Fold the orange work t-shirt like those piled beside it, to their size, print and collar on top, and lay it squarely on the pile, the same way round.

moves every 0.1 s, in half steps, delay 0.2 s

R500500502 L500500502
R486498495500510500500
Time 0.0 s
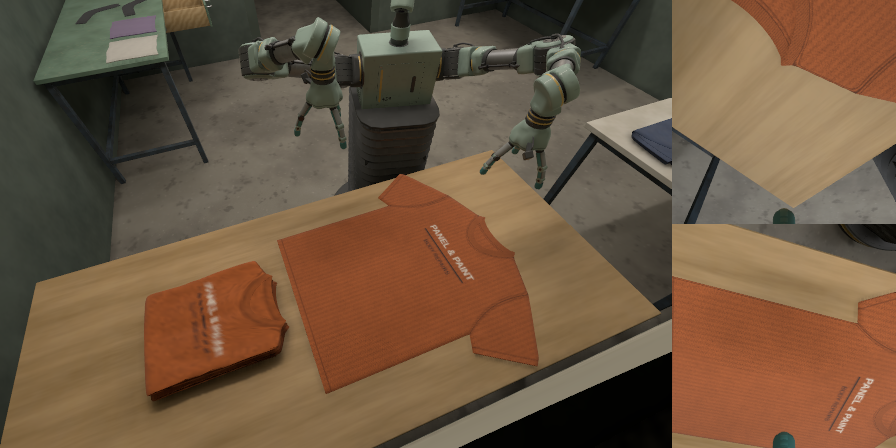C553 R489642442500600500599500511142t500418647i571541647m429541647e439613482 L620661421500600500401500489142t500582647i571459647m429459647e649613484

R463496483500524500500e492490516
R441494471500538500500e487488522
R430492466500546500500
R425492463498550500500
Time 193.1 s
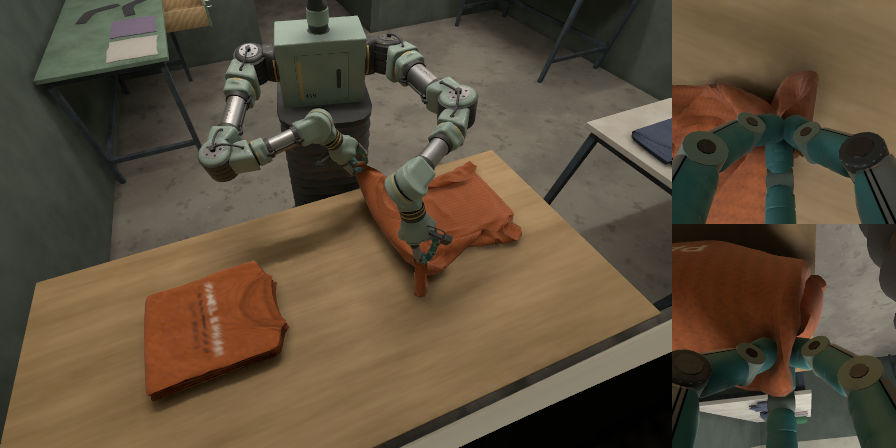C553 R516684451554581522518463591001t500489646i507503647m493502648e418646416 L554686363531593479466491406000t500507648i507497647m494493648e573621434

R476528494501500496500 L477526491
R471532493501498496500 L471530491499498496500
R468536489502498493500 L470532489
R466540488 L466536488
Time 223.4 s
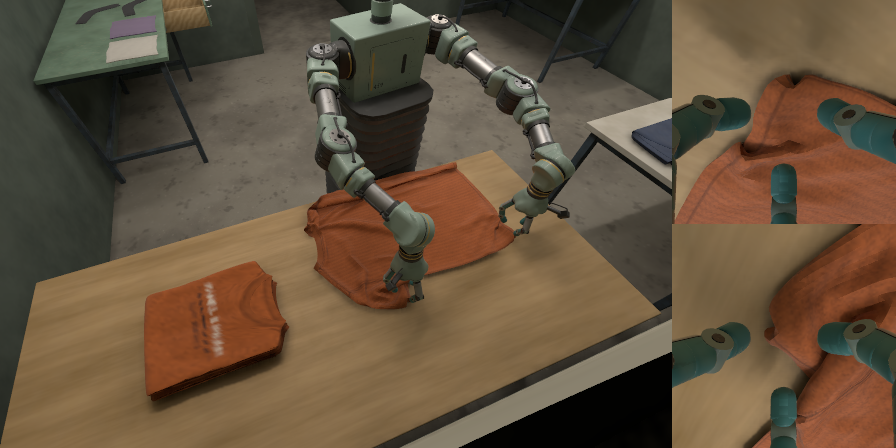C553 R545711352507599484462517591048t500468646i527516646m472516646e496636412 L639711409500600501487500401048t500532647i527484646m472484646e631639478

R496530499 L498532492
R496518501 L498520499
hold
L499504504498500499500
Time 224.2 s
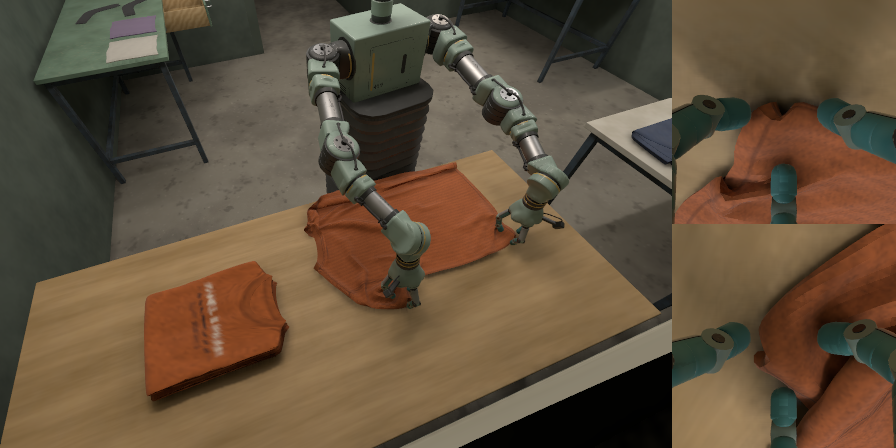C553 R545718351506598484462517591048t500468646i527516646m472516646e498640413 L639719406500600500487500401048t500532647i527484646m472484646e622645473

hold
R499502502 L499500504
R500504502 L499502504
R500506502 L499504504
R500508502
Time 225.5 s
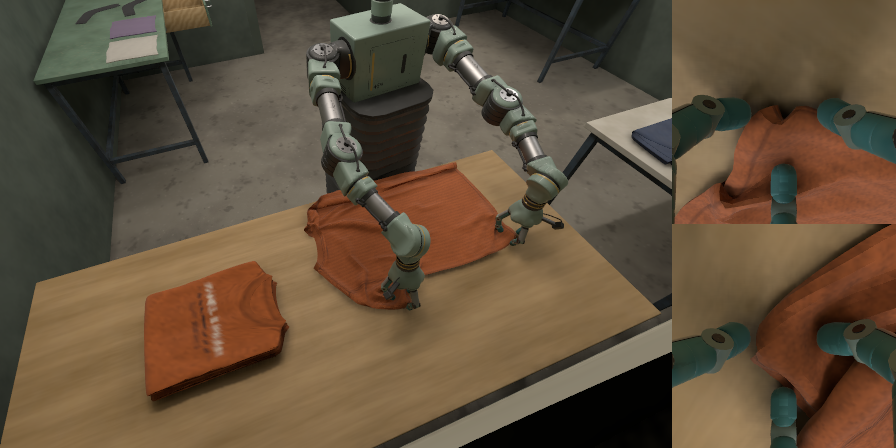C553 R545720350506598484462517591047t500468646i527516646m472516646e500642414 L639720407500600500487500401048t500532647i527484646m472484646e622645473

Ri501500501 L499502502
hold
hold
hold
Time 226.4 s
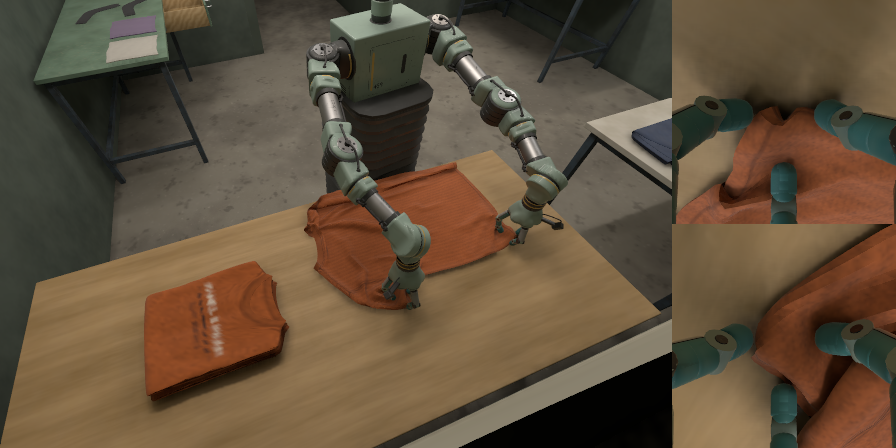C553 R545720350506598484462517591042t500471646i526514646m475514647e500642414 L639720406500600500487500401043t500529647i526485646m473485646e621646473

Rt500504500i497499500m504498500 Lt500495500i496502500m504502500
R499506502t500504500i497499501m504498500 L499504504t500495500i496502500
Rt500504500i497499501m504498500 Lt500495500i496502500m504502500
Rt500504500i497499501m504498500 Lt500495500i496502500
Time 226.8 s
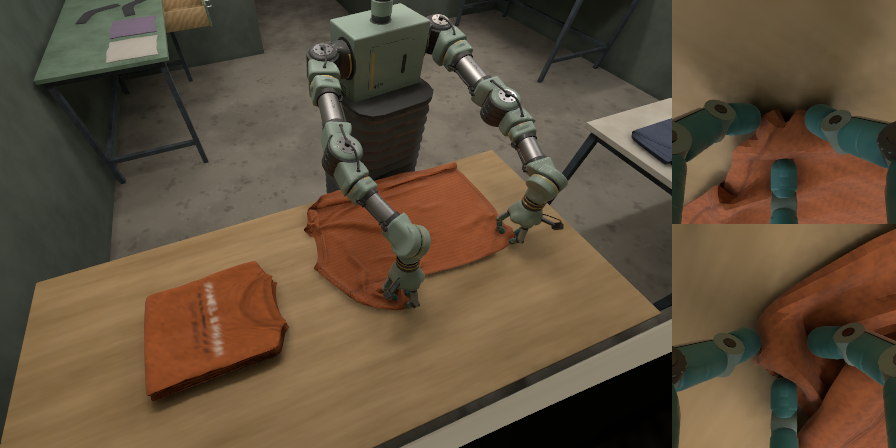C553 R545720350506598484462517591032t500476646i522512646m480511646e500642414 L639720406500600500487500401033t500523647i521488647m477487646e621646473

Rt500504500i496499500m504498500 Lt500495500i496503500m503502501
Rt500504500i496499500m504498500 L499504502t500495500i496503500m503502501
Rt500504500i497499500m504498500 Lt500495500i496503500m503502500
Rt500504500i497499501m504498500 Lt500495500i495502500m504503500
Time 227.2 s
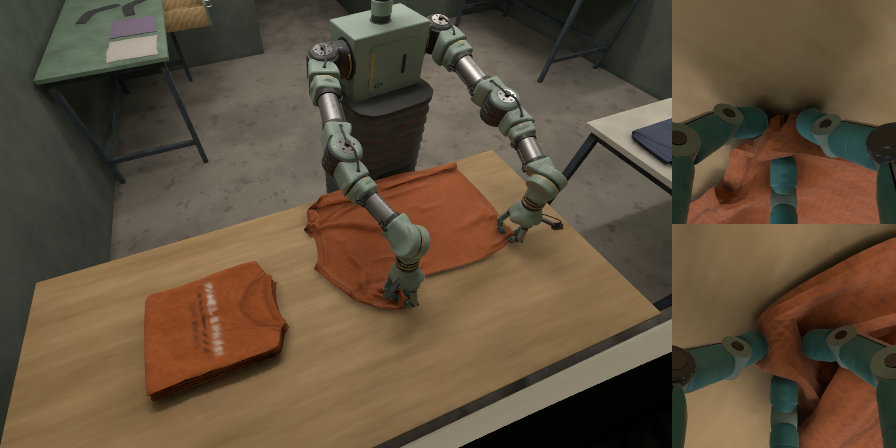C553 R545720350506598484462517591023t500480646i518510646m484509646e500642414 L639721406500600500487500401024t500517647i517490647m480488646e620646473

R500506502t500504500i497499501m504498500 Lt500495500i495502500m504503500
Rt500505500i497499501m504498500 Lt500495500i495503500
Rt500505500i497499501m504498500 Lt500494499i495503499m504503500
Rt500505500i497499501m504498500 Lt500494499i494503499m504503500
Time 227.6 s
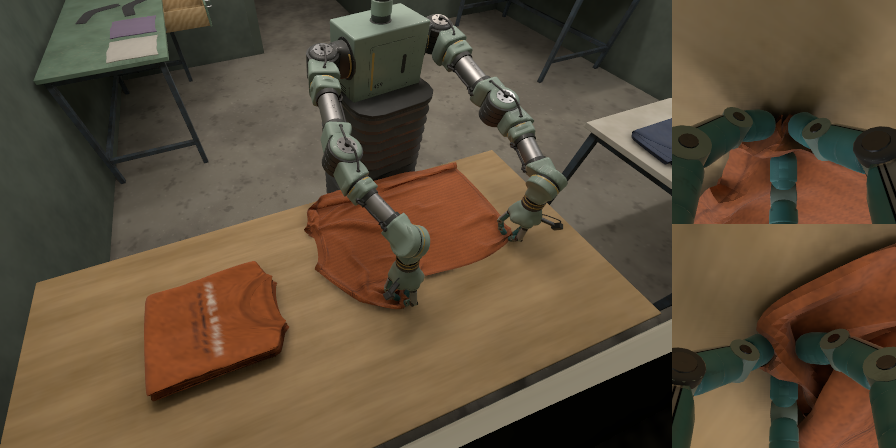C553 R545720350506598484462517591014t500485646i515508646m489507646e500642414 L639721406500600500487500401014t500511647i513493647m484490646e620646472

Rt500505500i496498501m504497500 L501506504t500494499i494503499m505503500
Rt500506500i496498500m505497500 Lt500494500i494504499m500500499
Rt500507499i499500500m506496499 L501504504t500498499i497503498m501501499
R500506502t500508496i492496496m509495495 Lt500486493i483511489m515509492
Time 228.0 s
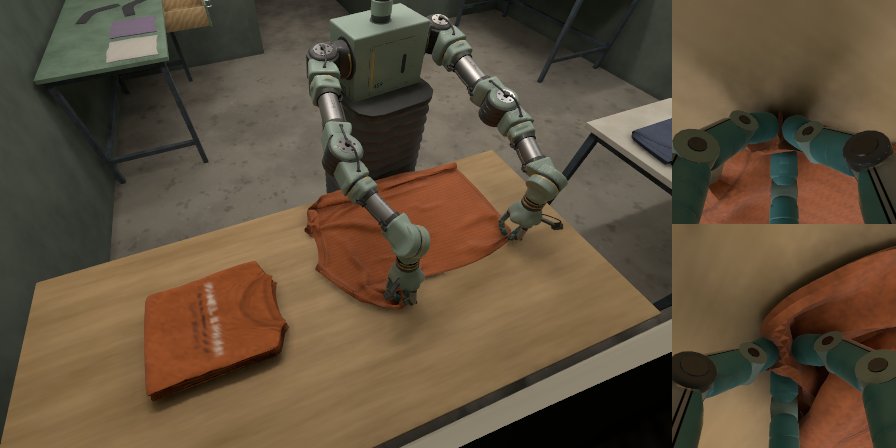C553 R545720350506598484462518591008t500489647i512507647m491506648e500642414 L639720406500600500487500401008t500507647i510493648m486492647e619646472

Rt500520488i477487485m523486483 Lt500476484i470518476m528517481
Rt500529480i466481472m534480469 Lt500469477i463523465m535520471
Rt500531478i465480469m536478465
L501506506
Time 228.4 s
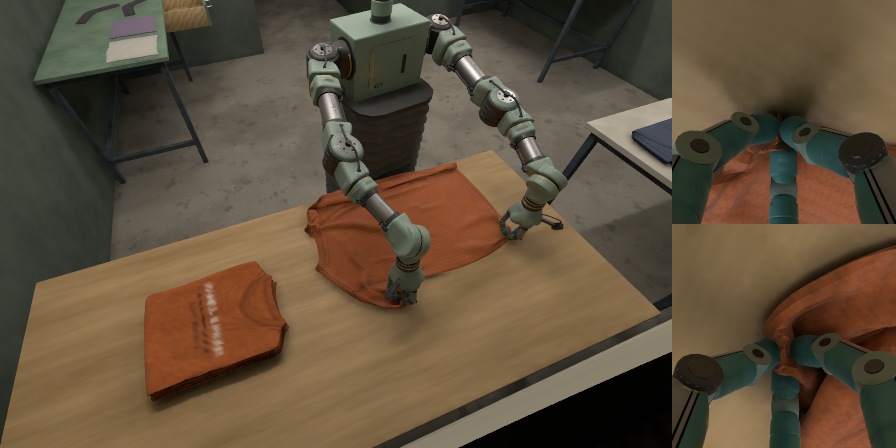C553 R545720350506598484462517591004t500491648i510506647m492506648e501642414 L639720406500600499487499401004t500506647i509493648m489493646e620646472

hold
L500504506
R499506504
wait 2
L501506504
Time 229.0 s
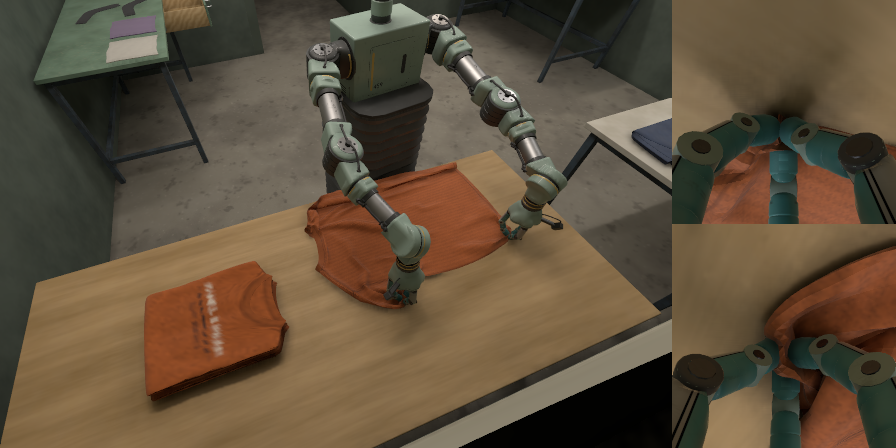C553 R545720350507598484462518591002t500492647i509505646m493505647e501643414 L639720406500600499487499401002t500505647i508494648m490494645e620646473

R499506502
L499504504
hold
hold
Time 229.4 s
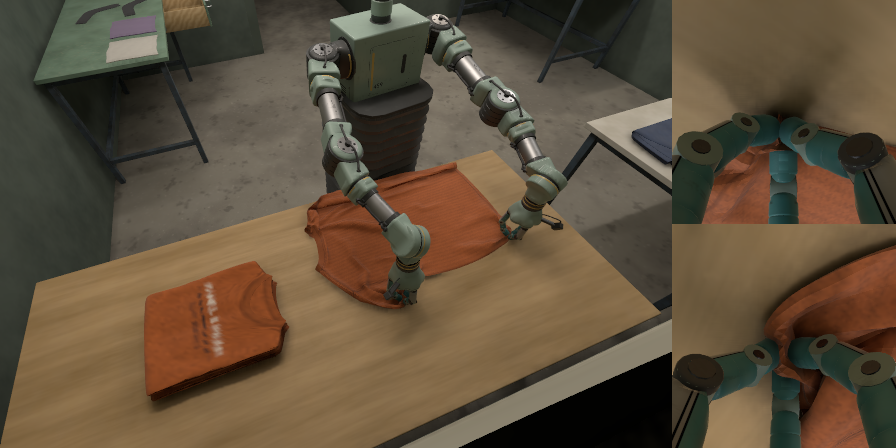C553 R545720350507598484462518591002t500492647i509505646m493505647e500643414 L639720406500600499487500401002t500505647i508494647m490494645e620646473

L501506504
hold
hold
R499508502
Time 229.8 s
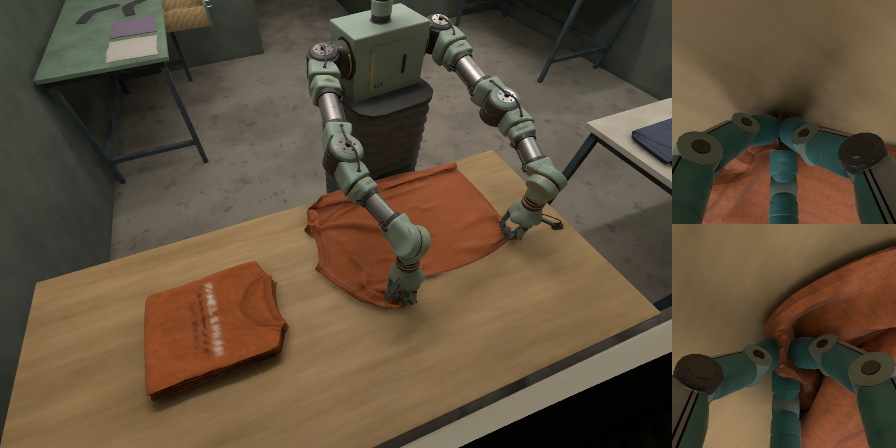C553 R545720350507598484462518591002t500492647i509505646m493505647e501643414 L639720406500600499487500401002t500505647i508494647m490494645e620646473

L499504504
hold
hold
R497506505
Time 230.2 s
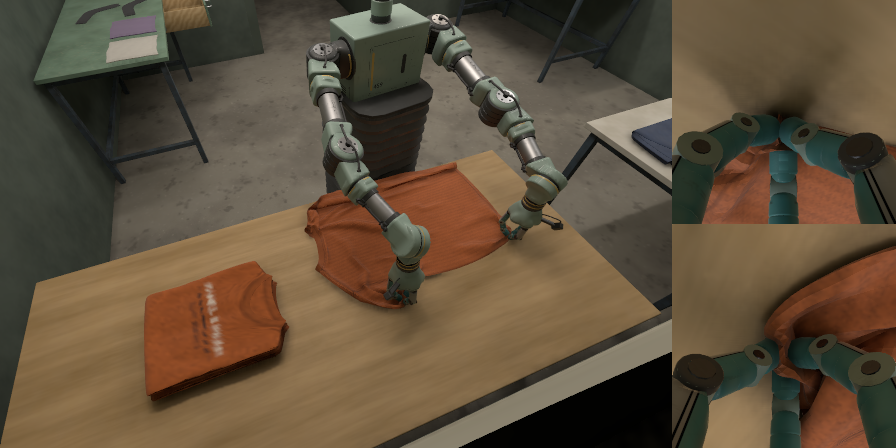C553 R545720350507598484462518591002t500492647i509505646m493505647e501643414 L639720406500600500487500401002t500505647i508494647m490494645e619646472

L501506504
hold
R499506502
Lt500471478
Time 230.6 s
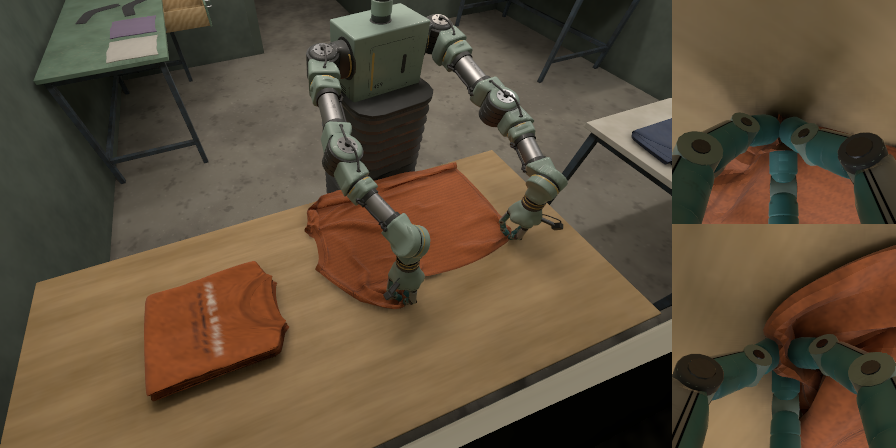C553 R545720350507598484462518591002t500492647i509505646m493505647e500643414 L639720406500600500487500401002t500505647i508494647m490494645e620646472

hold
hold
R497498505 L500500506
R495488505500500498500 L500494506
R493474506 L501486506
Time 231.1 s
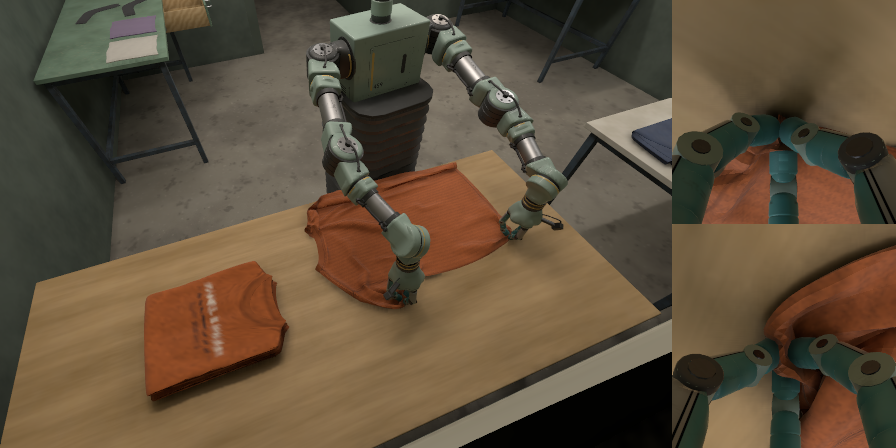C553 R545720350507598484462518591002t500492647i509505646m493505647e501643414 L639721406500600500487500401002t500505647i508494647m490494645e619646472

R491462506498500499500 L502480508
R492452508 L500472508500500502500
R488448511 L500470510
R489442513 L498468509
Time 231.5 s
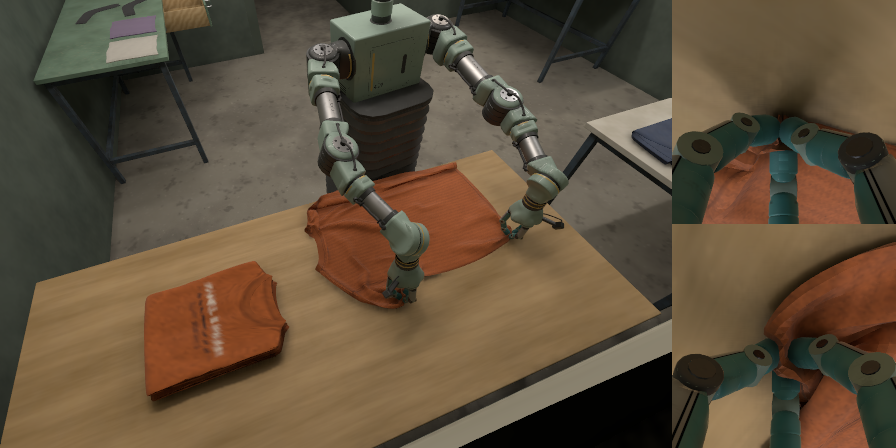C553 R544717351507598483462518591002t500492647i509505646m493505647e497640413 L639719406500600500487500401002t500505647i508494647m490494645e623645474

R485440516 L499470511
R484434518 L499470513
R479432524 L499470513
R476432529502500501500 L498470515
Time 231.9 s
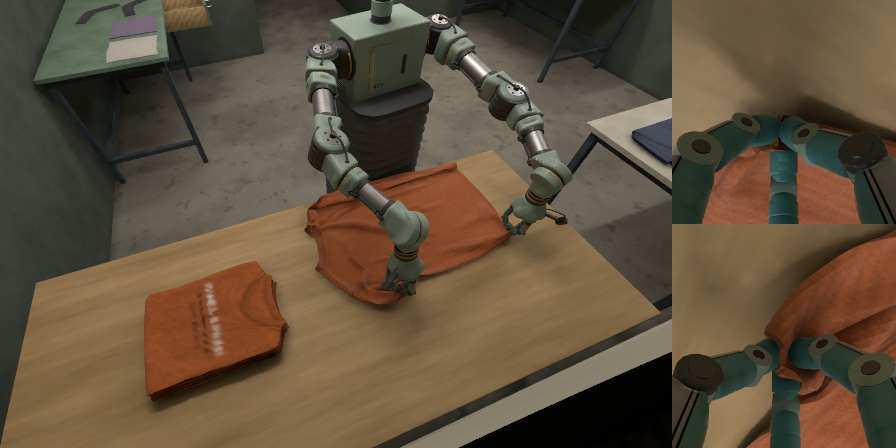C553 R543709352507598483462519591002t500492647i509505646m493505647e491634412 L639714407500600500487500401002t500505647i508494647m490494645e627642475

R475432533504500501500 L495472520
R472434536507500502500 L495474522
R471434540507500502500 L494476524
R469438543507500502500 L492480527
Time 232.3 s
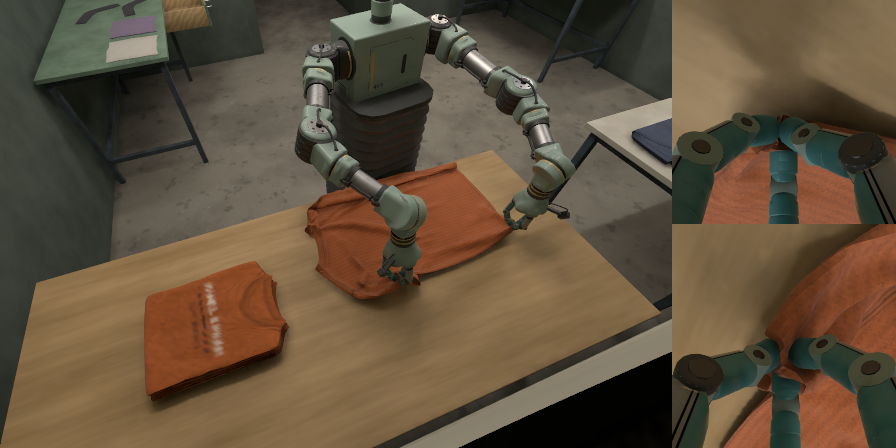C553 R539698356507598483462518591002t500492647i509505646m493505647e483626411 L639710409500600500487500401002t500505647i508494647m490494645e632639478

R468442545507500502500 L492482527
R468448545507500502500 L493484529
R469454547507500502500 L493484529
R469460549507500502500 L491486529
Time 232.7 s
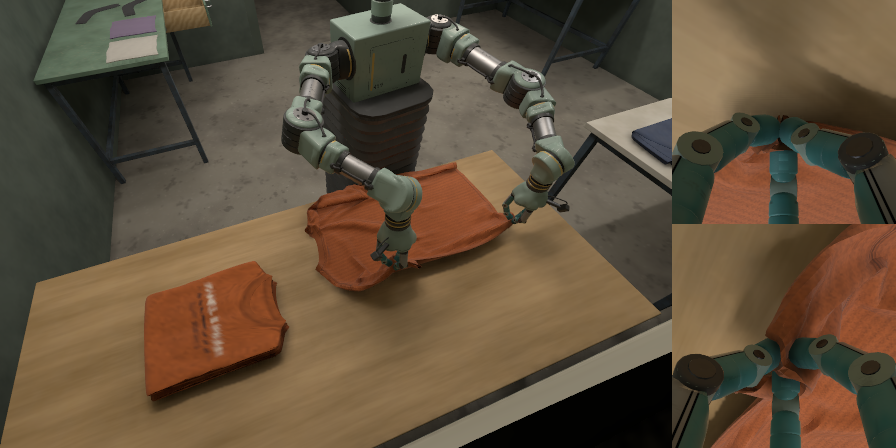C553 R535688362506599486462515591002t500492647i509505646m493505647e476619412 L638706413500600500487500401002t500505647i508494647m490494645e638636482

R469462549507500502500 L491488529
R470466547 L491490529
R472470546505500503500 L492492527
R476474543505500503500 L492492525
